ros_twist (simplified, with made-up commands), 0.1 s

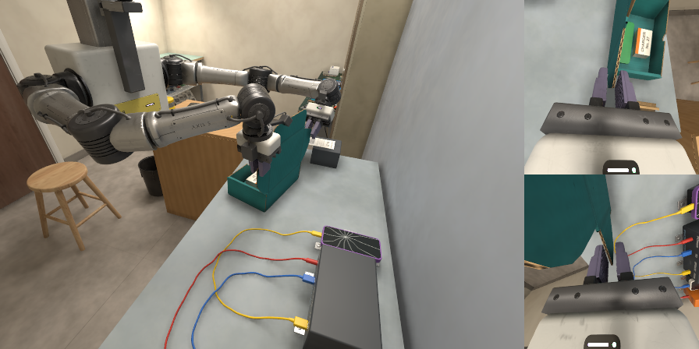R 672 -64 990, 2 17 -98, 100 -5 1, 16. L 685 252 974, -2 -75 -66, -100 4 -1, 16. Base. Camera 938 -526 1336, -40 72 -57, 85 52 5

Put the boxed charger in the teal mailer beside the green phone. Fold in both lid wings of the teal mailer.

right_twist: {linear: {x: -0.004, y: 0.004, z: -0.019}, angular: {x: 0.00, y: 0.00, z: 0.00}}
right_gripper: {position: 0.016}
left_twist: {linear: {x: -0.005, y: -0.010, z: -0.014}, angular: {x: 0.00, y: 0.00, z: 0.00}}
left_gripper: {position: 0.016}
cmd_vel: {linear: {x: 0.000, y: 0.000}, angular: {z: 0.00}}
